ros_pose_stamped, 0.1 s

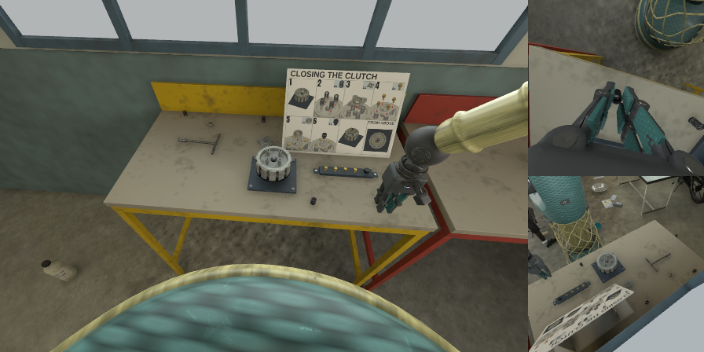R 541 -289 65, 0 0 -100, -7 100 0, 16. Base. Camera 123 9 636, 63 10 -77, 16 -99 0
pose: {position: {x: 0.5406, y: -0.2893, z: 0.0653}, orientation: {x: -0.035, y: 0.999, z: 0.000, w: 0.001}}
gripper: {position: 0.0157}
base: {forward: 0.0000, left: 0.0000, turn_left: 0.000}

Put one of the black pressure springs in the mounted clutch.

pose: {position: {x: 0.5576, y: -0.2424, z: 0.0800}, orientation: {x: -0.036, y: 0.999, z: -0.002, w: -0.002}}
gripper: {position: 0.0070}
base: {forward: -0.0001, left: 0.0000, turn_left: 0.000}
